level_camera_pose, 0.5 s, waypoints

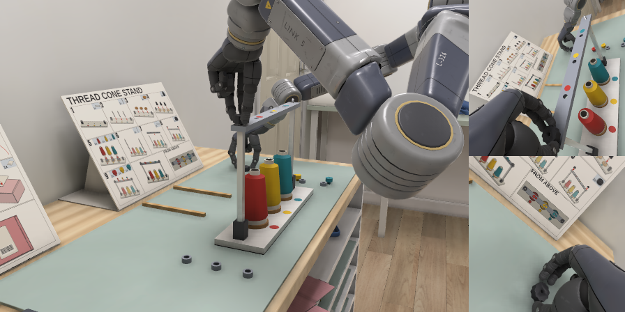R 33 346 1247, 0 100 0, -93 0 37, 31, tips 15 24 125, 24 69 126, 6 70 126, -10 40 66, -21 39 60. L 13 120 756, -1 100 1, 32 1 -95, 20, tips 15 -30 124, 24 -64 125, 5 -65 125, -10 -43 56, -22 -41 51. Base. Camera 372, 0 25 97, 100 0 0
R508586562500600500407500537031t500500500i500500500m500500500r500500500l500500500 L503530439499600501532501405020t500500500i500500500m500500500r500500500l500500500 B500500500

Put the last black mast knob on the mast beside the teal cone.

R508587562500600500407500536007t500506500i500493500m500490500r500499500l501499499 L503530439499600501532501405005t501485495i499507498m500509497
